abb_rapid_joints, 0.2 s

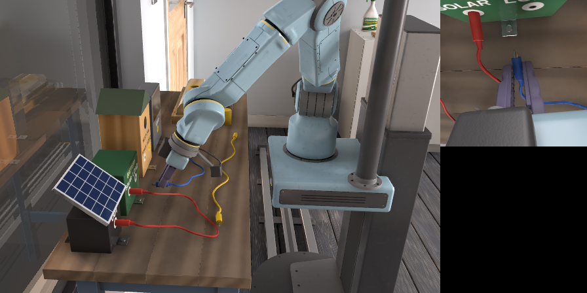R joints -81 39 -42 112 17 19 19, 448 377 52, 47 6 -88, 13 -99 0, 11. Torso joints 465. Base. Camera 287 1250 553, 4 -90 -43, -100 -5 2
MoveAbsJ [-80.7,39.0,-41.7,111.6,16.8,19.0,18.8], vmax, fine, tool0;
g_MoveTo 11.0;
Set_torso [465.5];
Set_base [0.0,0.0,0.0];

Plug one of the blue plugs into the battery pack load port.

MoveAbsJ [-82.9,41.9,-45.9,109.3,17.3,23.3,22.9], vmax, fine, tool0;
g_MoveTo 0.1;
